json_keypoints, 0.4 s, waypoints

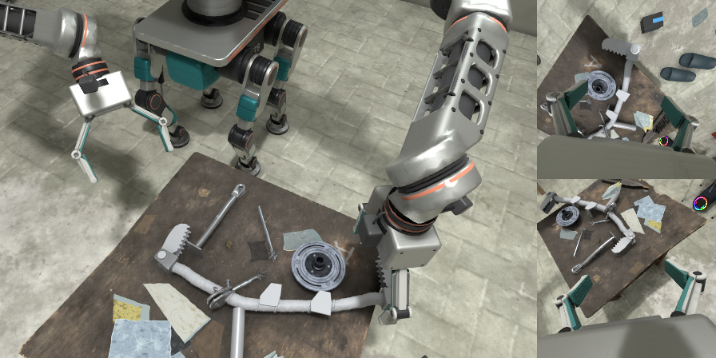R 632 181 134, 34 57 -75, 86 -50 0, 144. L 639 676 155, 0 -1 -100, 83 55 0, 144. Camera 967 628 750, -56 -25 -79, -45 89 4
{"right": {"points": [591.3, 112.0, 223.8, 561.1, 222.0, 133.9, 702.4, 139.8, 134.6]}, "left": {"points": [639.0, 676.6, 274.6, 707.6, 721.2, 154.5, 570.9, 630.6, 154.7]}}

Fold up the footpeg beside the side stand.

{"done": true}
